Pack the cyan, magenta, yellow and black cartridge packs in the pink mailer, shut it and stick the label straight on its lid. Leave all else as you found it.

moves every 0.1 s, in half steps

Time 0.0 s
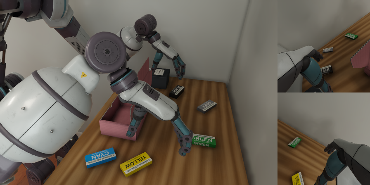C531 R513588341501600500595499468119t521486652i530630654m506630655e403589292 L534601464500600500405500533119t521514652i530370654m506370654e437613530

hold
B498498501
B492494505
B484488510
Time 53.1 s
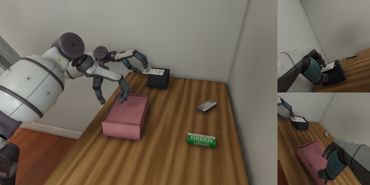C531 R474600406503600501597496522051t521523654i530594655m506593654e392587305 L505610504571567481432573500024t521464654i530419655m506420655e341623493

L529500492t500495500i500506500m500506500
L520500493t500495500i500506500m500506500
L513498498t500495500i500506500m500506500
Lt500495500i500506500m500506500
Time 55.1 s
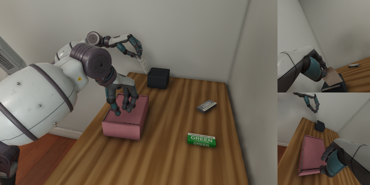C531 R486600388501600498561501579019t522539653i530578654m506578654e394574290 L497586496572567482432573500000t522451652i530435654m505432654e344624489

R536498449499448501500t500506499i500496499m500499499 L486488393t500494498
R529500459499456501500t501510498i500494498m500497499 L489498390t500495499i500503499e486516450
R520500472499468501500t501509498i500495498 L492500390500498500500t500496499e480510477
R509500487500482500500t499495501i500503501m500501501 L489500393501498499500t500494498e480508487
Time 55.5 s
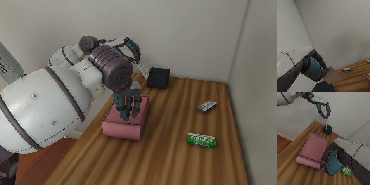C531 R491600380501600497536502593006t523548651i530573653m506576653e397569290 L495585473572567484432573500000t522451652i530434654m505432654e341627478

Rm500501501 L488500392t500493498i499505498e483506490
Rt499492502 L488500389t500492497e487504496
L490498389501500499500i499506498e494502500
R500502500 L489500390m501503500e499502499
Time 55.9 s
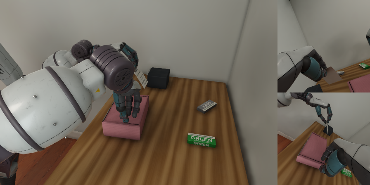C531 R491600380501600498535502594018t521539653i530577654m506577654e397569290 L493586451573567485433574500000t521450652i529435654m505432654e339628476

L489500390e504500498
L489498390500500497500e510498498
L489500390i500506498m500502499e517496496
L489500390e524496497
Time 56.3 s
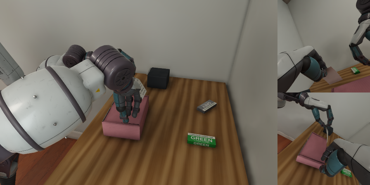C531 R491600380501600497535502594018t521539653i530577654m506577654e397569290 L491586428574566486433575500000t521451652i529435654m506433655e341628474

L489500393500500500500e525496485
L490500413e523498480
L494498435501500499500e519496488
L497502468e513496501
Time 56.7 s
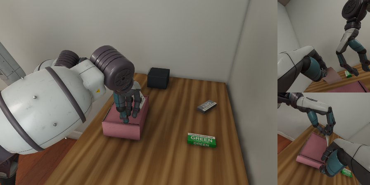C531 R491600380501600498535502594018t521539653i530577654m506577654e397569290 L489586412574566487434575500000t521451652i529435654m506433655e345628471

L499500489500500500500t500494499i500503499m500501500e507496504
Lt500493498i500504498m500501499
Lt500494498
hold
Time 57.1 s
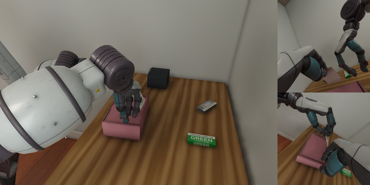C531 R492600380501600498535502594018t521539653i530577654m506577654e397569290 L489586412574566487434575499000t521451652i530435654m506432655e346628471

hold
Li500504499
R499500499
hold
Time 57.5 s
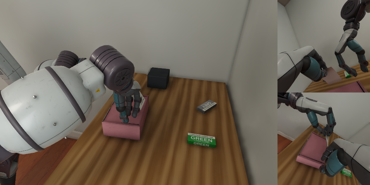C531 R491600380501600498535502594018t521539653i530577654m506577654e397569290 L489586412574566487434575499000t521451652i530435654m506432654e346628471

hold
hold
L496510502500498500500e493502502
L492522503503494500500e485502505
L487534505501494499500e476504511
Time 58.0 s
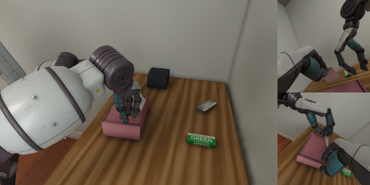C531 R491600380501600498535502594018t521539653i530577654m506577654e397569290 L488588412574566488434575499000t521451652i530435654m506432654e345628472

L483540506500494497500e462508503
R500500500499500501500 L476550505498496496500e446512497
L472548504498498493500e444510506
L469548504500500492500e446506518
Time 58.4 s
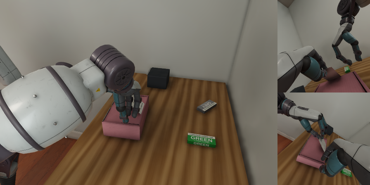C531 R491599380501600497535503594018t521539653i530577654m506577654e397568290 L484597413577563490436577496000t521451652i530435654m506432654e335630473

L471546506500500492500m500501500e442506510
L473542506500500492500e442508493
L478538504498500493500e450506495
L483530501498500496500e471502506
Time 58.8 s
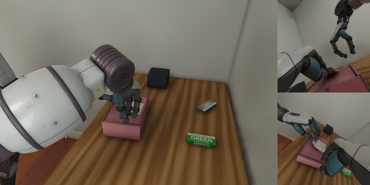C531 R491600380501600497535503594018t521539653i530577654m506577654e397568290 L479605414580559490441580496000t521451652i530435654m506432655e324631474

L490520502500500497500e485498511
Le493500507
hold
L500500500
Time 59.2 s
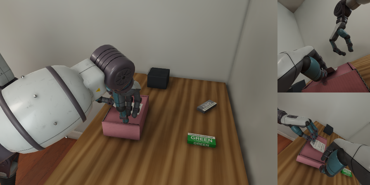C531 R491600380501600497535503594018t521539653i530577654m506577654e397569290 L478608415581558490442581496000t521451652i530435654m506432655e322631475

hold
R502500504
R504504522
R511508545
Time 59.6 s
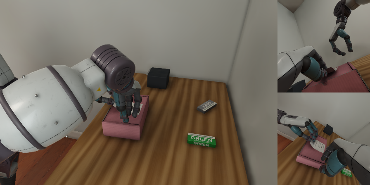C531 R492600381501600497535502594018t521538653i530577654m506577654e398569291 L478608415581558490442581496000t521451652i530435654m506432655e322631475

R516512569
R520514583e531498558
R520514591e533496565
R520516588e530498568
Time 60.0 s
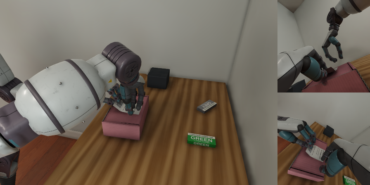C531 R495602397500600497535503594018t521538653i530577654m506577654e404568303 L478608415581558490442581496000t521451652i530435654m506432655e322631475

R518520581e524502565
R515528570
R509528543
R504524517
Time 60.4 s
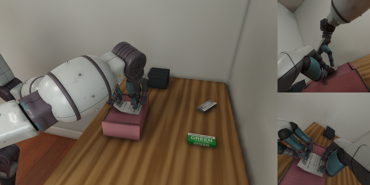C531 R498607411500600497535503594018t521539653i530577654m506577654e408569315 L478608415581558490442581496000t521451652i530435654m506432655e322631475

R499518499
R497512497
R499508499500502500500
hold
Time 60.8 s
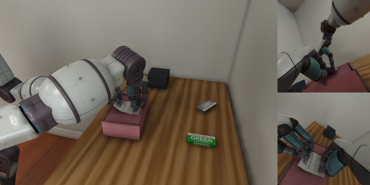C531 R498609411501600497536502593018t521538653i530577654m506577654e407570315 L477608415581558490442581496000t521451652i530435654m506432655e322631475

hold
R501504499
Ri500501501 Lt500496499m500501500
Rm500501501 L504492501500500508500t500499500i500501500
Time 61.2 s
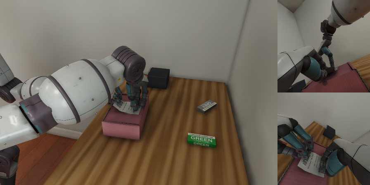C531 R498610411500600497536502593018t521538653i530576654m506577654e407571315 L477608415581558490442581496000t521451652i530435654m506432655e322631475

L509486502502500518500t500501500i500499500m500499500
L511484502506500529500e579476561
L510492501507500536500t500501500i500499500m500498500e586474554
Ri501502501 L507494498508500539500t500501500i500498500m500498500e588474537
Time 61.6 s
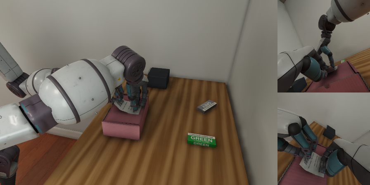C531 R498609411500600497536502593018t521538653i530576655m506577655e407571315 L479606415570571492428570498000t521452652i530434654m506431655e335627484

Rm499501500 L504498498508500539500t500503500i500497500m500497500
L506498500508500539500t500509500i500491500m500493500
Ri500502500 L506498500508500539500t500514500i500489500m500491499
L501498499506502535500t500514500i500491500
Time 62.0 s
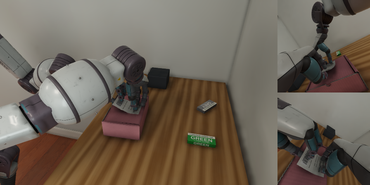C531 R498609411500600497536502593018t521538653i530576655m505577654e407571315 L479606415548588496412548501015t521460652i530426654m506424655e351623486

Rm501500500 L496498499504502528500t500512501i500495501
Ri500503501 L485496502504500517500
Ri499503501 L478496504t500505501e502498507
L483498504t500496500
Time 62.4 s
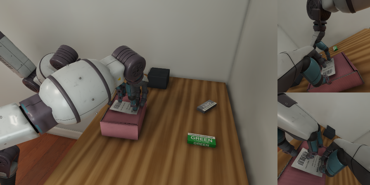C531 R498609411500600497536502593018t522538653i530577655m506577654e408571315 L475606415536593498407536503030t521471653i530421655m506420654e356621485

Lt500493500
hold
Ri500503501 L503500500
R501506499i500504501
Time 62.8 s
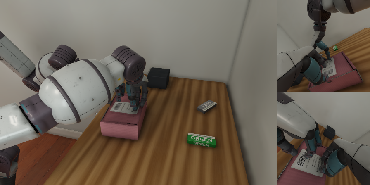C531 R498609411500600498536502593018t522538653i530576655m506577654e408571315 L475606416536593499407536502023t521464653i530421655m506420654e356621486

hold
L494498503
R501508499 L482494505
R500502497 L471482523
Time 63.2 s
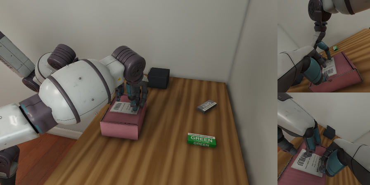C531 R498609411500600498536502593018t522538653i530576654m506577654e407571315 L473605416536593498407536502023t521464653i530421655m506420654e355621487

R498488496499498499500 L471466547
R475482501i500504501 L484454572
R435484512500498500500i500500499 L504452582e506472562
R423500514i500498499 L521456587e513466563
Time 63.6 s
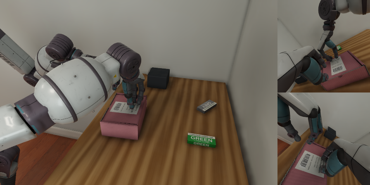C531 R493607412501600497535502594020t522538653i530580655m506577654e406572311 L470597429536593498407536502023t521464653i530421655m506420654e353618496

R449512508i500497499 L535458586e518466557
R483520504i500498500 L542464587e520466553
R499520501 L545466587e518466552
R501512501 L545466587e517464550
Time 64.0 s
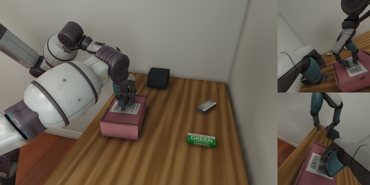C531 R486610413501600497535502594019t522538653i530577654m506577654e403575309 L477589446536593498407536503023t521464653i530421655m506420654e357611508

L544462586
R499498499 L536468576
R497486500 L530474559
R482480502 L519484539
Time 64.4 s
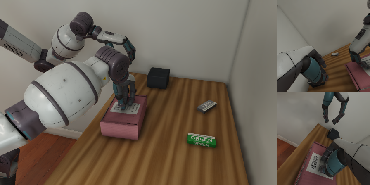C531 R486609413501600497535502594018t522538653i530577654m506577654e403575308 L485582462536593498407536502023t521464653i530421655m506420654e360604516

R454484509
R445500510 L502498504
R465512506
R489518501
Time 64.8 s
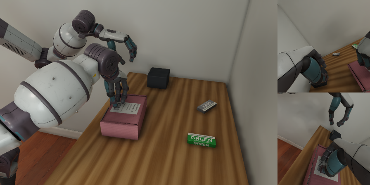C531 R477608414501600497535502594018t522538653i530577654m506577654e400577305 L486581464536593498407536502023t521464653i530421655m506420654e360603517

R499518501e499500499
hold
R500502500
R497498500 L499500499
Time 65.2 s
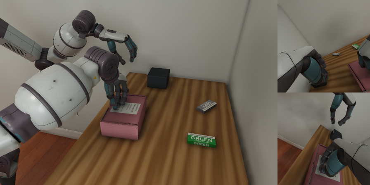C531 R477610414501600497535502594018t522538653i530577654m506577654e400577305 L486581464536593498407536502023t521464653i530421655m506420654e360603517

R500488500
R501474501
R501462501
R500466500
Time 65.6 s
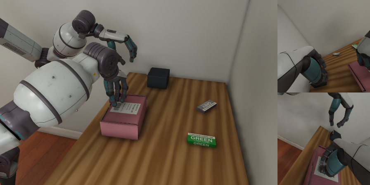C531 R477606414501600497535502594018t522538653i530577654m506577654e401575305 L486581464536593498407536502023t521464653i530421655m506420654e360603517

hold
hold
hold
hold
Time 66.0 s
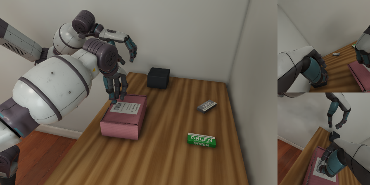C531 R477604414501600497535502594018t522538653i530577654m506577654e402574305 L486581464536593498407536502023t521464653i530421655m506420654e360603517

R500472500t500496500i500504500m500504500 Lt500504500i500496500m500497500
R500444494t500493500i500508500m500508500 Lt500507500i500492500m500493500
R496426466t500490500i500510500m500510500 Lt500510500i500490500m500490500
R487436431t500489500i500511500m500511500 Lt500511500i500489500m500489500
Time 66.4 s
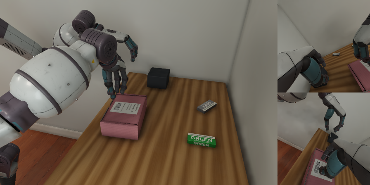C531 R477595412501600497535502594032t521532653i530584654m506585654e403571303 L486581464536593498407536502037t521470653i530413655m505413654e360603517

R483450403t500489500i500511500m500511500 Lt500511500i500489500m500489500
R481466390t500489500i500511500m500511500 Lt500511500i500489500m500489500
R479476386t500489500i500511500m500510500e459482414 Lt500510500i500491500m500491500
R479478386t500491500i500508500m500508500 Li500494500
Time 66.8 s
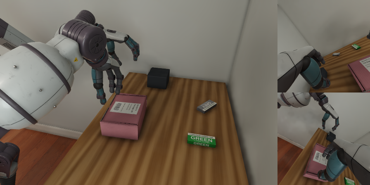C531 R473586391501600498535502594060t521518653i530598655m506599655e396568287 L486581464536593498407536502064t521484653i530400655m505399654e360603517

R480476388
R481476390
R483478409
R488486433
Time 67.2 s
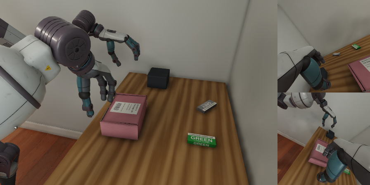C531 R469581370501600498535502594070t521513653i530603655m506603654e386564272 L486581464536593498407536502069t521487653i530397655m505397654e360603517

R494494465
hold
hold
hold
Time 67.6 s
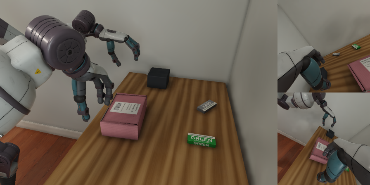C531 R468581365501600497535502594070t521513653i530603655m506603654e384564269 L486581464536593498407536502069t521487653i530397655m505397654e360603517

hold
hold
hold
hold
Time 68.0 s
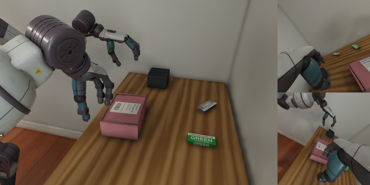C531 R468581365501600497535502594070t521513653i530603655m506603654e384563269 L486581464536593498407536502069t521487653i530397655m505397654e360603517

hold
hold
hold
hold
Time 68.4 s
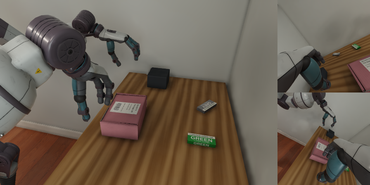C531 R468581365501600497535502594070t521513653i530603655m506603654e384563269 L486581464536593498407536502069t521487653i530397655m505397654e360603517

hold
hold
hold
hold
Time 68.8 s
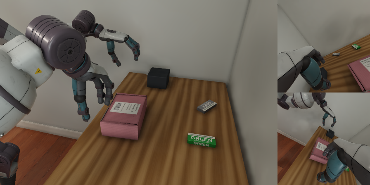C531 R468581365501600497535502594070t521513653i530603655m506603654e384563269 L486581464536593498407536502069t521487653i530397655m505397654e360603517

done
